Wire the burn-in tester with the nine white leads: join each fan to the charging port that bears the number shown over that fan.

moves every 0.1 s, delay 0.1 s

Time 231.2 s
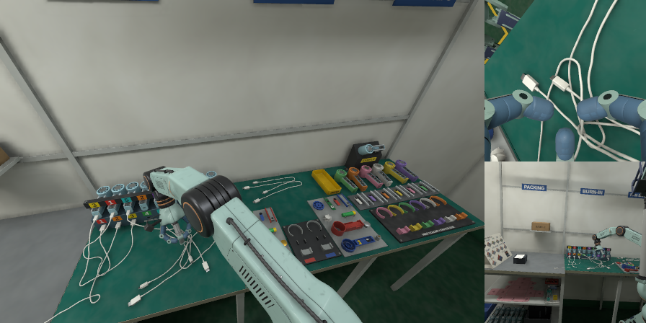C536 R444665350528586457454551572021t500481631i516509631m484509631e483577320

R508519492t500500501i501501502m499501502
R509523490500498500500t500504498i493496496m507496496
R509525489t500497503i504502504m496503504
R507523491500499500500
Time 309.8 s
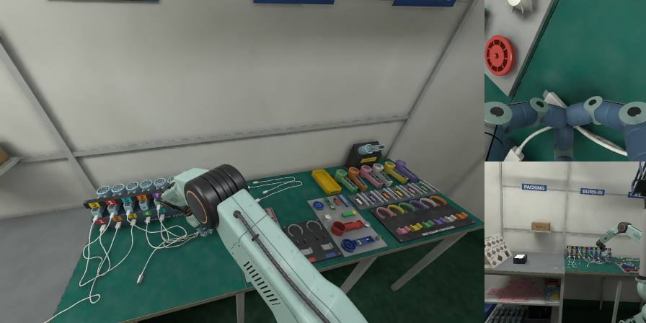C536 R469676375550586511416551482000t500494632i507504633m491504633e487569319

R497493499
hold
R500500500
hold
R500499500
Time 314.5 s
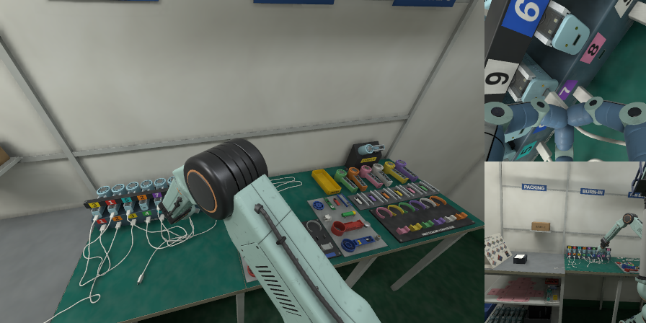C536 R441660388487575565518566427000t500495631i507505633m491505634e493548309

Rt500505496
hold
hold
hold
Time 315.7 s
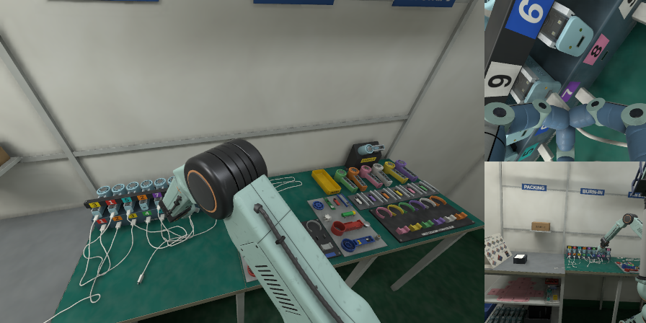C536 R440660389487575565518566427000t500496631i506507633m491506634e493548310

R500499510499497499500t500507494i485488488m516490487
R500499512499497499500t500508494i485488487
R500499513499498500500m517490486
R500499514
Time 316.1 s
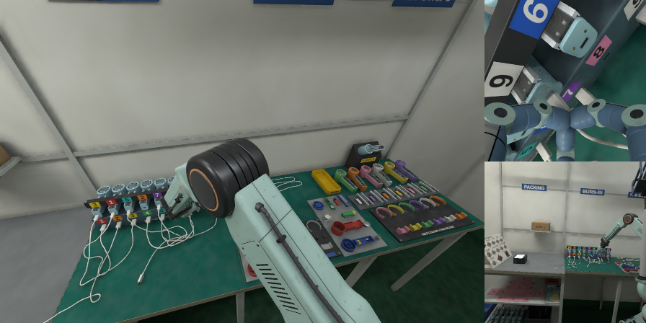C536 R440660390485576563522564427001t500497630i506509633m490506634e494548311

R499500514
hold
hold
R500501510
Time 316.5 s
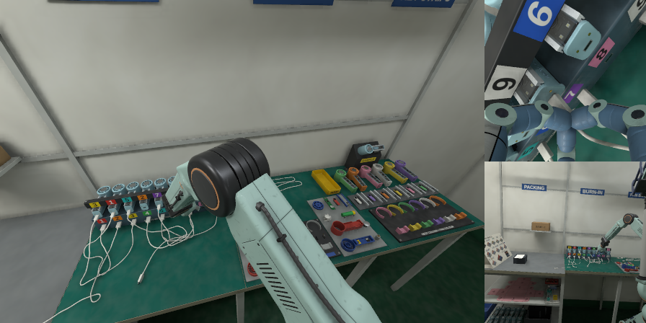C536 R440659391484577562522564426001t500498630i506509632m490507633e494548311

R501501507
R501501505
R502500502
R502500501
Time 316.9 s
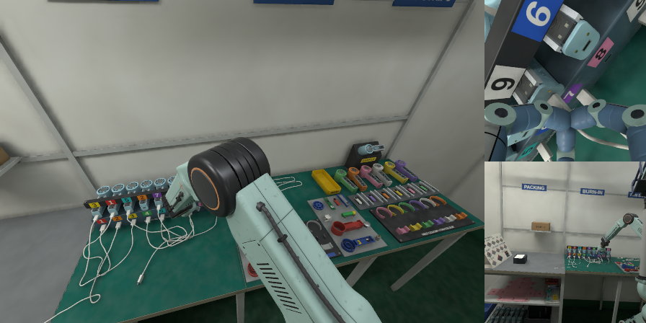C536 R441660390484577562522564427001t500497630i506508633m490506634e494548310

R502500501
R501500501
hold
hold
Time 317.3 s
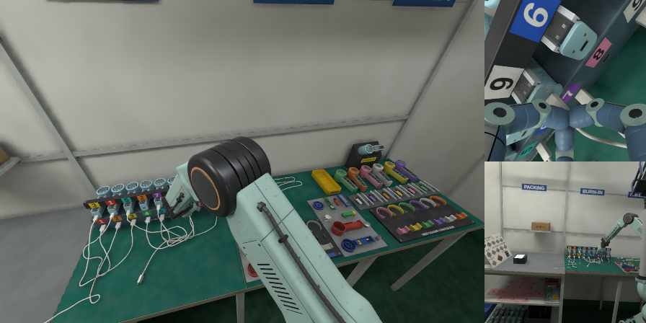C536 R441659389485577563522564427000t500496631i506507633m490505634e494547310

hold
R500500503
R500500505
R499500507
R499500508
R499500510
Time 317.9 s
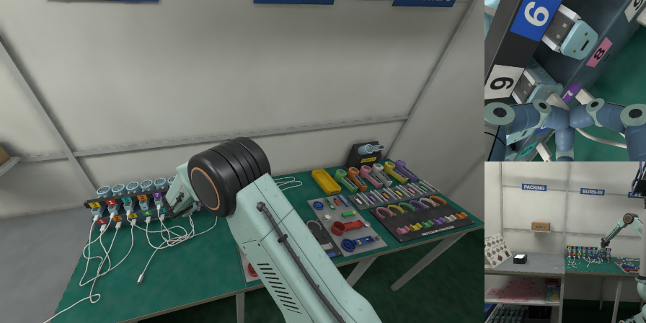C536 R441660390485577562522564427000t500497631i506507633m490505634e494548310

R499500512
R498500513
R498501514
R498501514
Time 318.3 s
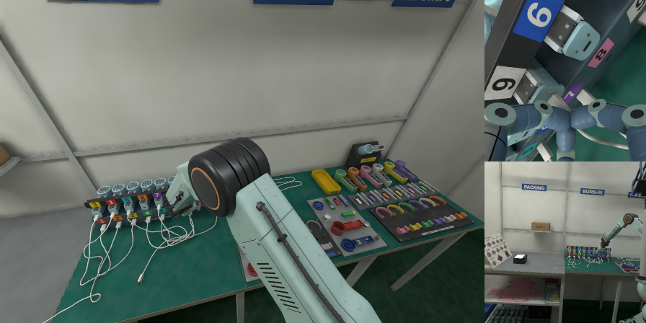C536 R440659391484577562522564426001t500498630i506509633m490507633e494548311

hold
R499501510
R500501507m517488487
R501502504
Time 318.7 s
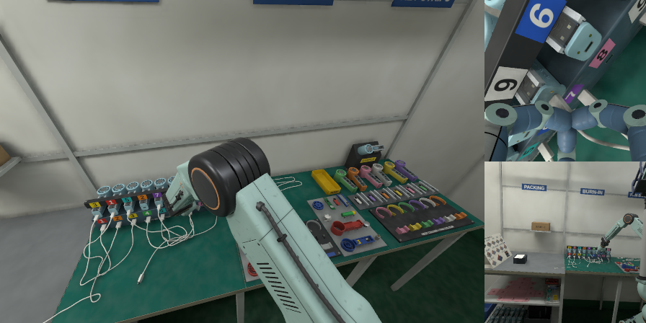C536 R440659391484577562522564426001t500498630i506510632m490508633e494548311

R502501501
R501501500
R501501500
R501500500
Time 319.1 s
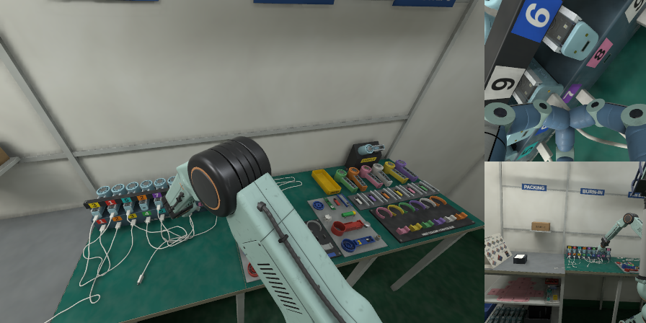C536 R441659389484577562522564427000t500497631i506507633m490505634e495547310

hold
hold
hold
hold
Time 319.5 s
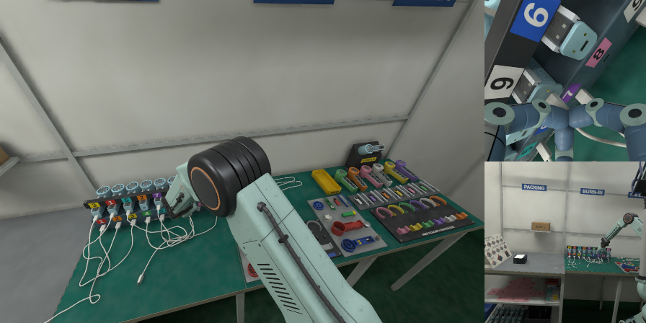C536 R441659389485576563522564427000t500496631i506507633m490505634e495547309

R501500500501500500500t500506495i488490489m515493488
R501500500502500501500t500498498i496495494m507497493
R501500500504501501500t500490501i506500499m498502498
R500500499506500502500t500489502i508502500m496504499
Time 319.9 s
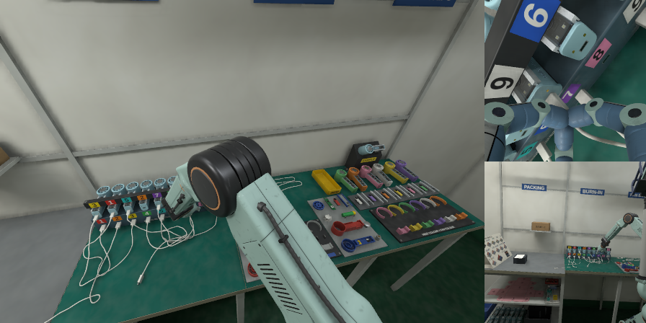C536 R441659389484576564522565428000t500495631i506506633m490504634e495547309

R500500498508500502500t500491502i509504501m495505500
R500500497508500502500t500494501m495504501
R500499496508500503500t500493500i507504500m493504500
R500498495507499503500t500494500
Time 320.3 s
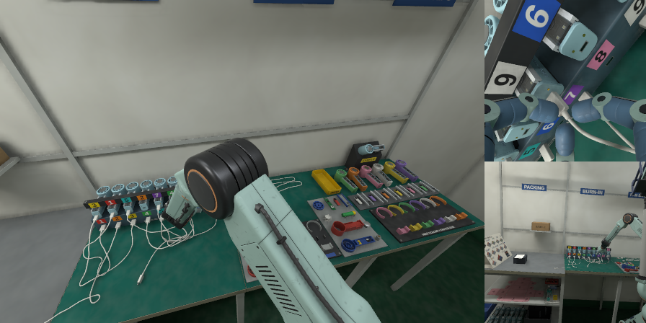C536 R441659389483568571520573435017t500484633i514508633m486508633e493548308

R501497492505499502500
R502496490503500501500
R502494490
R503494491
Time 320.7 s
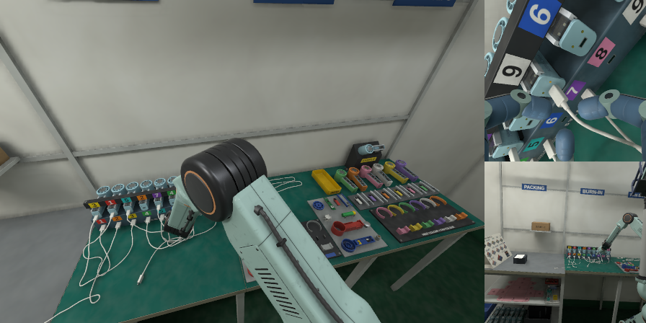C536 R442658386480562576518579441028t500478633i519511633m481511632e493547307

R502496495
hold
hold
R499503504t500504500i496498500m504498500
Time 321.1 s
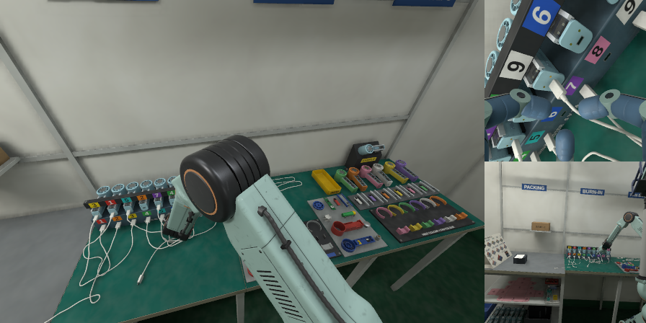C536 R443656383480562576518579441028t500478633i519511633m481511632e493545305

R498506508t500506497i492496496m507496496
R497507510t500503500i497498500m503498500
R498505510498500499500t500507497i492495495m508495495
R499503509496500498500t500498501i501501501m499501501
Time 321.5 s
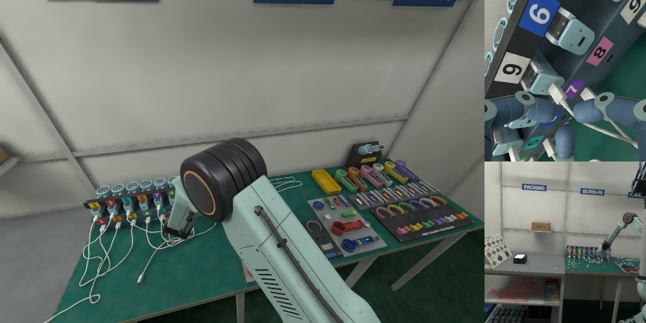C536 R442658386480562576518579441018t500482631i514508631m485508631e493547307

R499501507494500498500t500504497i493496496m507496496
R500501504492500498500t500497502i504502503m496502503
R500500503491501498500m497502503
R500500502491501497500i505503503
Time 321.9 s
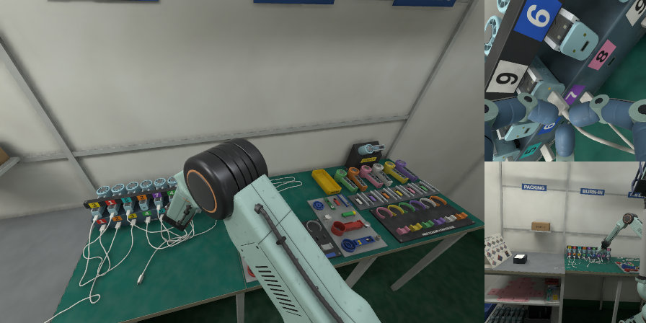C536 R441659389482569571520573434011t500485630i511506629m489506629e493548309

R500501500492500497500
R499500499495500499500
R500500499498500500500
R500500500
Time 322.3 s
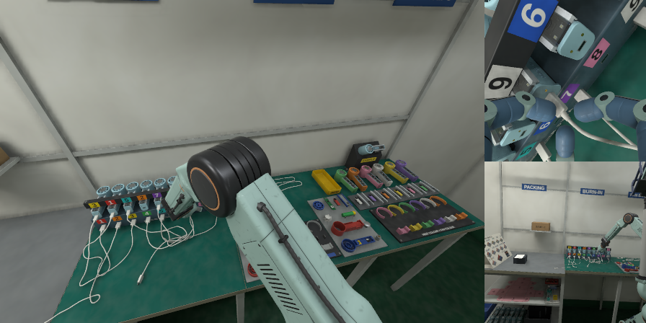C536 R441659389485576563521565427020t500482633i515509632m485509633e494547309

R500500500
hold
Rt500506500i496498500m504497500
hold
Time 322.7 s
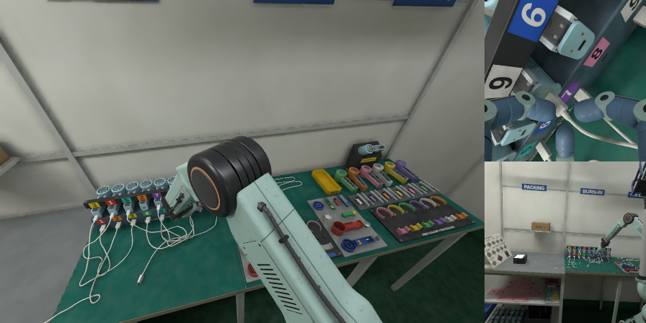C536 R441659389485576563521564427020t500482633i515509632m485509633e495547309

Ri496498500m504497500
Rt500504500i496497500m505498500
Rt500504500i496497500m505498500
Rt500504500i496497500m505498500
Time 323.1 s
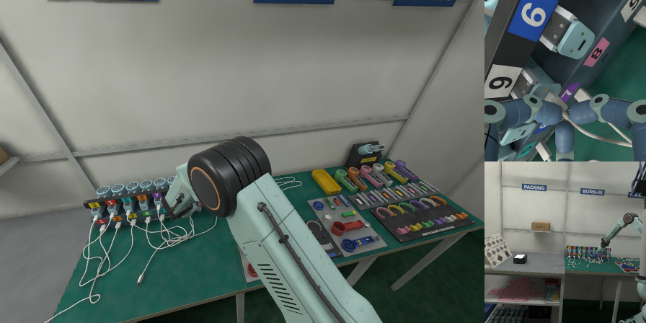C536 R441659389485576563521564427008t500489633i511506633m490506633e495547309

Ri496498500m505497500
Rt500499500i496498500m505497500
Rt500502498i496498497m504498497
Rt500506497i492496494m507496494
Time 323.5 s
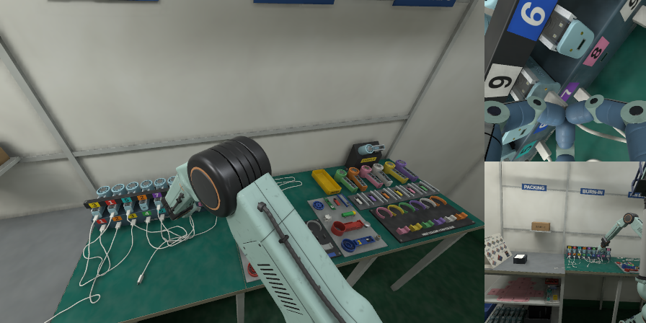C536 R441659389485577563521564427002t500491633i509504634m493504634e494547309

Rt500508495i489495491m510494491
hold
hold
R499500503t500508494i486493488m514492488
R499500505t500509494i485492488m515492487
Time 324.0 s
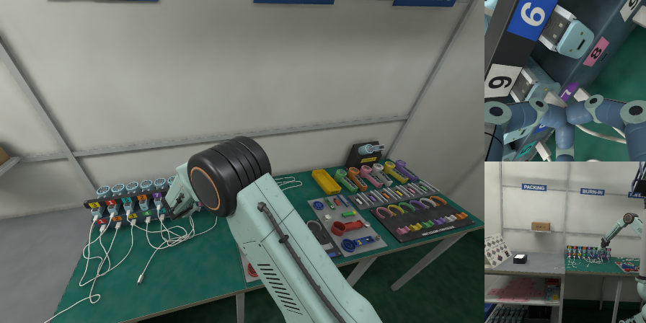C536 R441659389485576563521564427000t500494631i508504633m493504633e494547309

R498500507500501500500t500509494i485492487m515491487
R498500509
R498501510
R498501511
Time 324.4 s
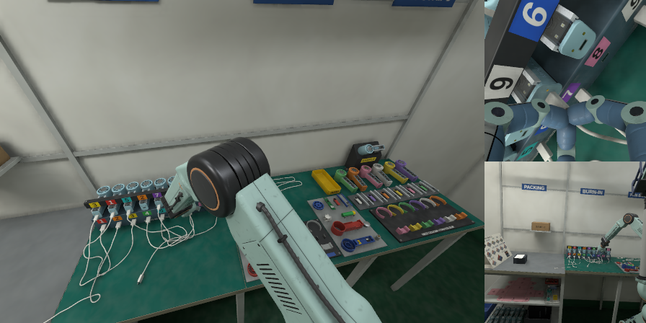C536 R441659390485577562521564426000t500495631i508506633m493506633e494548310

R498501513
R497501514
hold
hold
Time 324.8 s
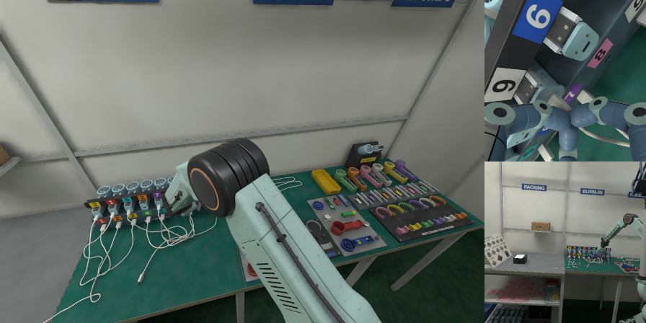C536 R440659391485577562521564426001t500497630i508508632m493508632e494548311

R499502509
R500502505
R500502502
R501501499
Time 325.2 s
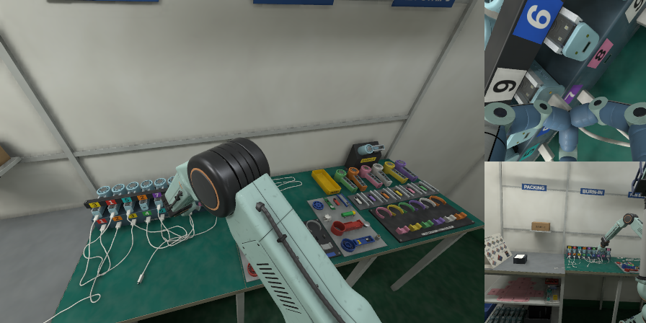C536 R441659390485577562521564426001t500497630i508508632m493508632e494548310

R502501498
R502501497
hold
hold
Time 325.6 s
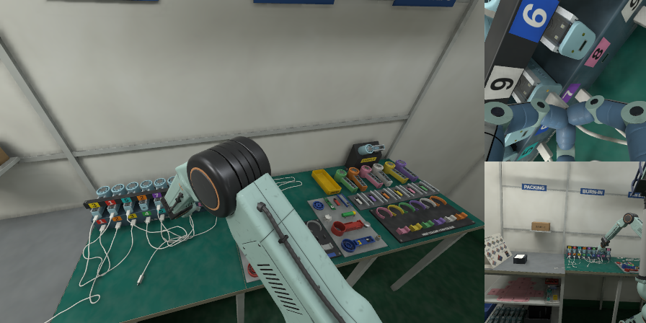C536 R441659389485576563521564426000t500495631i508505633m493505633e494547309

hold
R500501499501500500500t500507494i486493488m514492488
R500501500502500500500t500500498i494497494m506497494
R501500500504500501500t500492501i503502498m497502498
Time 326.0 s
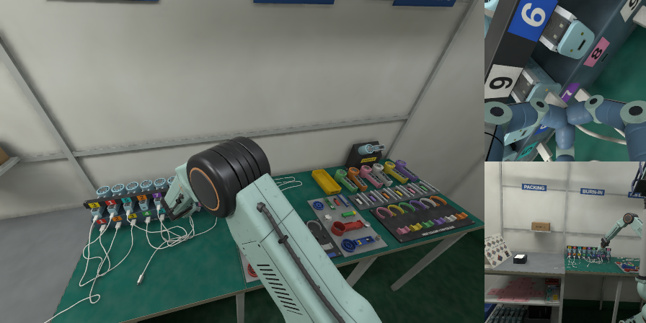C536 R441660389485576564521565427000t500494631i508504633m493504633e494547309

R501500499506500502500t500490501i506504499m493504499
R500500498508500502500t500491502i507505500m492505500
R500499497509500502500
R500499496508500502500t500493501i507504501m493504501
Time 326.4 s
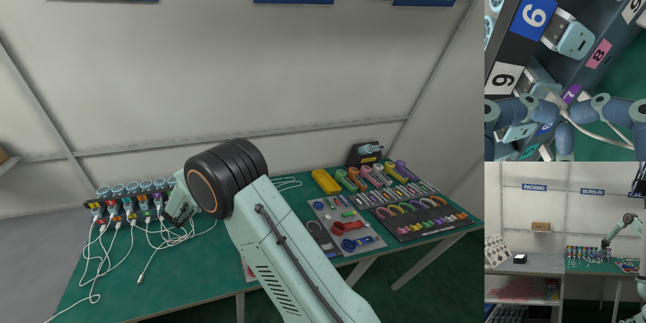C536 R441659388484569570519572434015t500484632i514507632m487508632e493548309

R500498494507500502500t500494500
R501497492505499502500
R502495491503499501500
R503494490
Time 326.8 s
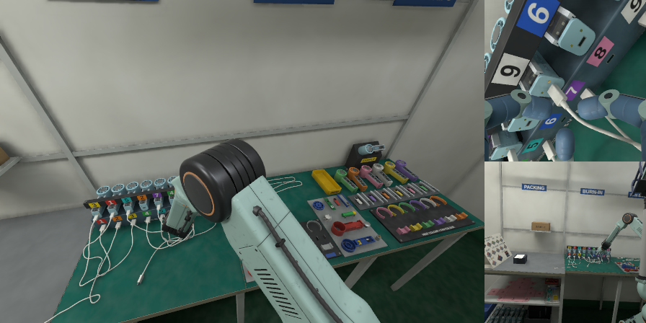C536 R442658386481562576518578440027t500478633i519511633m481511633e492547307

R503495491
R501497494
R500499498
hold
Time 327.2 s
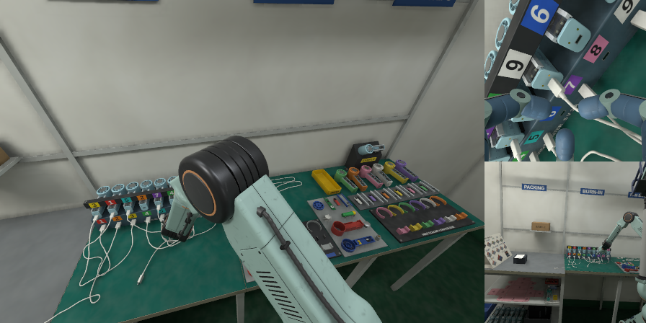C536 R442656383481562576518579441028t500478633i519511633m481511633e493545305

hold
R503493497
R507487493499499498500
R516488494495495494500
R526493498491491490500
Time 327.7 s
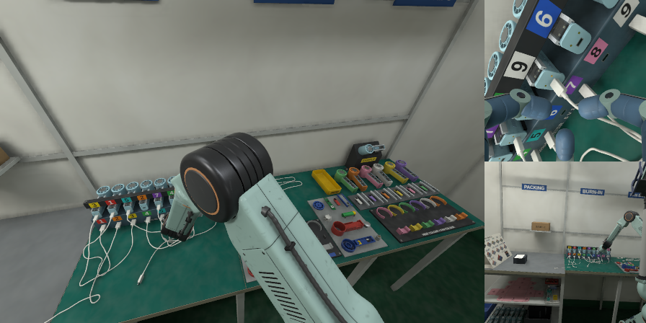C536 R444653381482562576519578441028t500478633i519511633m481511633e495542303

R536501504488485487500
R542508509486479486500
R544511512486475488500
R544511511487473491500
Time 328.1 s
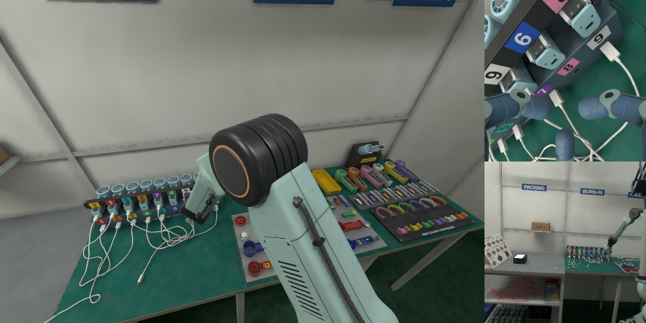C536 R458654382479577560545562436028t500478633i519511633m481511633e506535305

R545509510489471493500
R544508510491470495500
R542508512493469496500
R542509513494468497500
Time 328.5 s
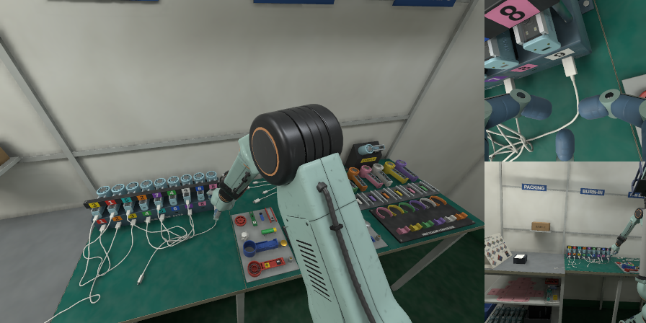C536 R476657386467588535575547453028t500478633i519511633m481511633e519535313

R541509515494467499500
R540509516495467500500
R541509516495466502500
R541508514496467504500
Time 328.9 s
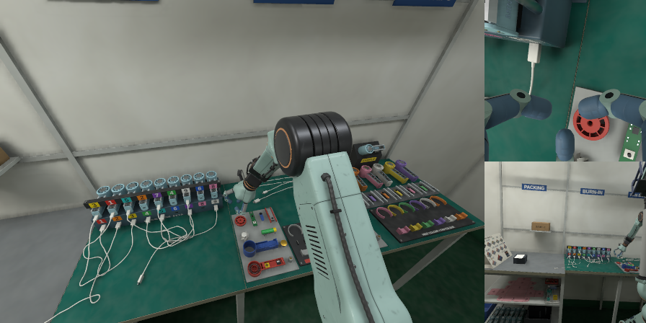C536 R494661391458590509590543491028t500478633i519511633m481511633e529543324

R539506511496471504500
R536504507497476504500
R529503504498482504500
R520502502498487504500
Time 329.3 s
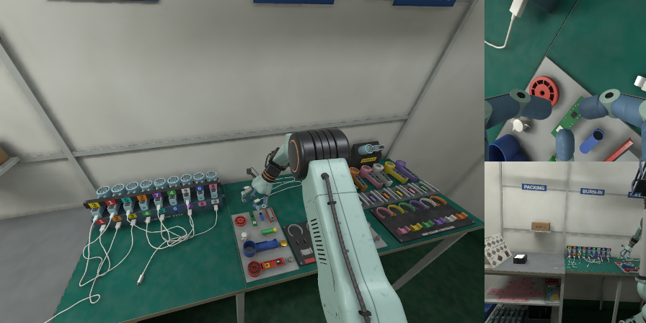C536 R511664395453587484583549527028t500478633i519511633m481511633e539556335

R510501501499493502500
hold
hold
hold
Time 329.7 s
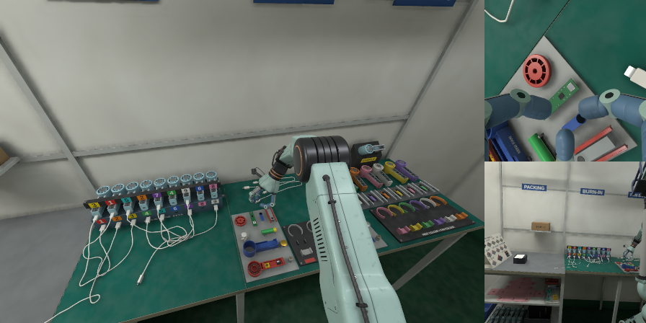C536 R517664396453585477577553537028t500478633i519511633m481511633e543561338

hold
hold
B500499501
B500495503
B500489506
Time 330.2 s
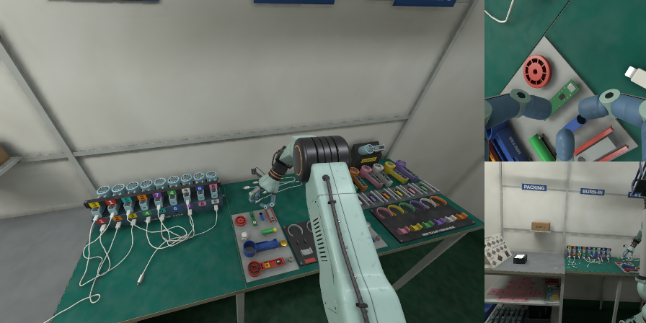C536 R517664396453585477577553536028t500478633i519511633m481511633e543561338

B500483510
B500478513
B501474516
B501470518
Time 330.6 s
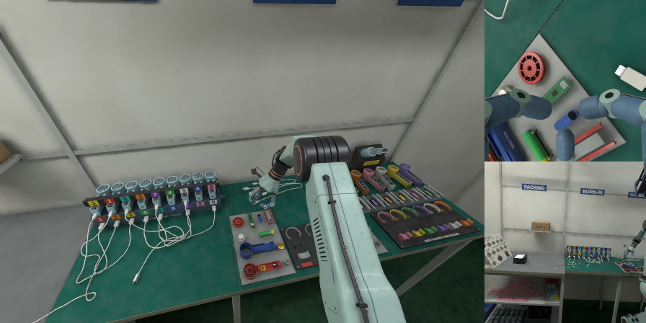C536 R517664396453585477577553536028t500478633i519511633m481511633e542561338

B501468520
B501466521
B501464521
B501464521
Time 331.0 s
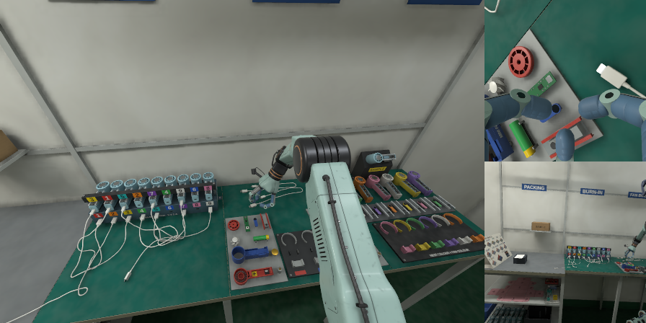C536 R517664396453585477577553536028t500478633i519511633m481511633e541561337

B501465521
B501467521
B501469519
B500473516
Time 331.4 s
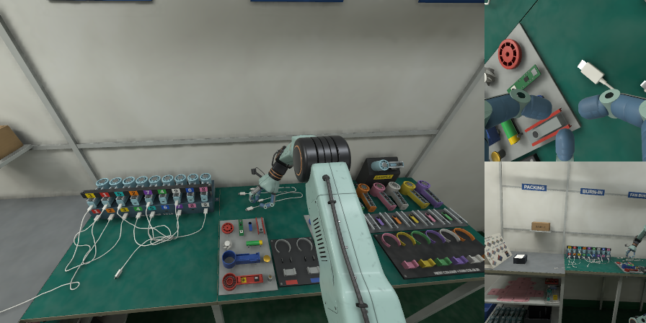C536 R517664396453585477577553536028t500478633i519511633m481511633e541561337

B500477514
B500481512
B500486508
B500493504
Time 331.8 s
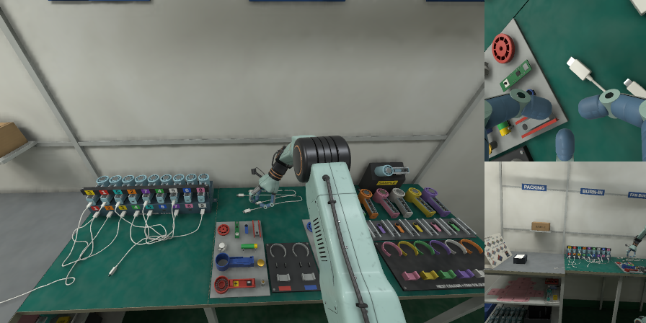C536 R517664396453585477577553536028t500478633i519511633m481511633e542561338

hold
hold
hold
hold
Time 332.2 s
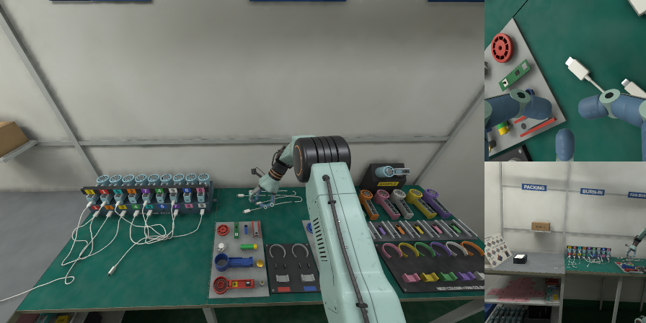C536 R517664396453585477577553536028t500478633i519511633m481511633e543561338

R501499505
R500498510
R500498514
R500499515500499501500
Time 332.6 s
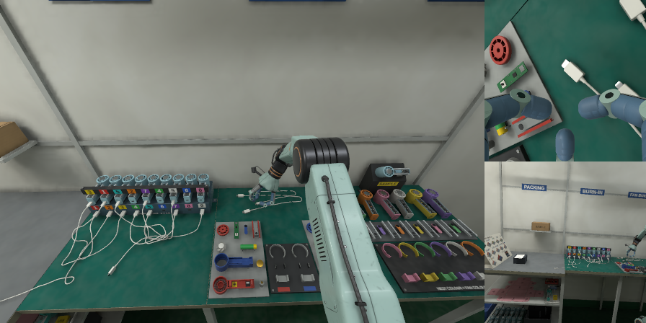C536 R517663398453585477577553536028t500478633i519511633m481511633e543562339

R500501511
R499503506
R498502502
hold
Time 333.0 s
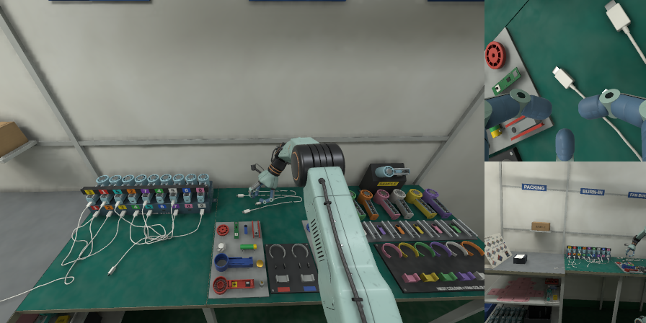C536 R517664402452585476576553537028t500478633i519511633m481511633e543567341

R500500500
hold
R500501500t500504500i496498500m504498500
R498504499500501500500t500506498i493496496m508496496
R495509497500502500500t500503500i497498500m503498500
R492515496500504500500t500507496i491495494m509495494
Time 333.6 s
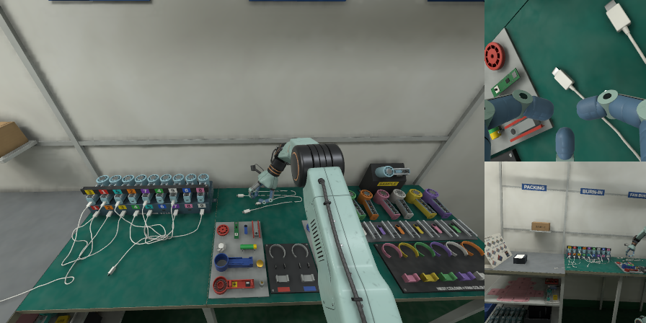C536 R516665402452585477576553537022t500481632i517509632m484509632e543567341

R490519495500505500500t500498501i501501501m499500501
R489523493500505500500t500499501m498501501
R489524493500505500500i504503503
R491523495
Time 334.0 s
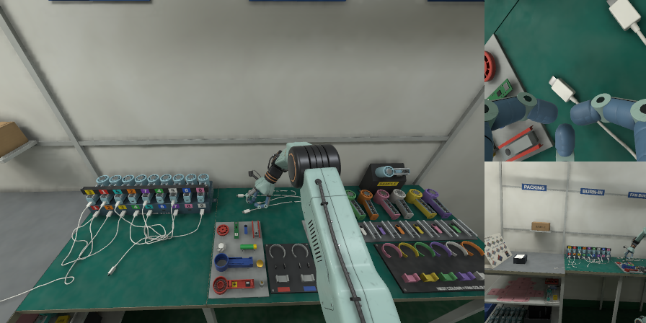C536 R512673400451585480579553531016t500483632i514508631m487507631e541568342

R494519497500502500500m499501501
R496514498
R498509499
hold
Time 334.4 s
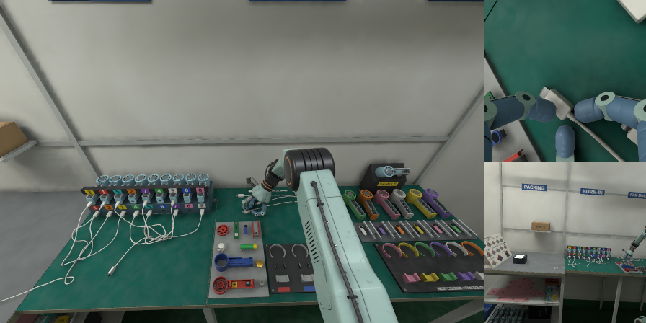C536 R509681398450585482580553528020t500482632i515509632m485509632e539572343

R499505499500500500500
Ri500501501
hold
Ri500502502m499503502
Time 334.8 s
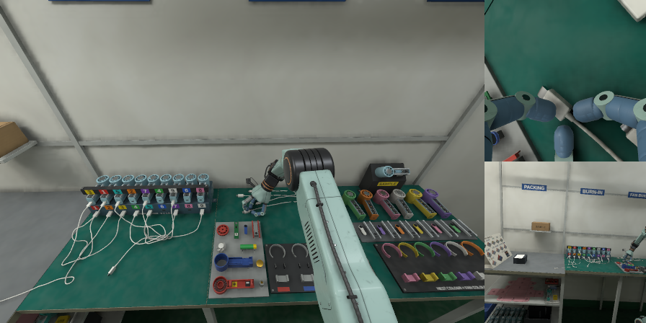C536 R509681399451585482580552529019t500482632i515508632m485507632e539572343

R498503499
R498501499t500505500i497499501m503500501
Ri496498501m504499501
Rt500505500
Rt500504500i496498500m504498500
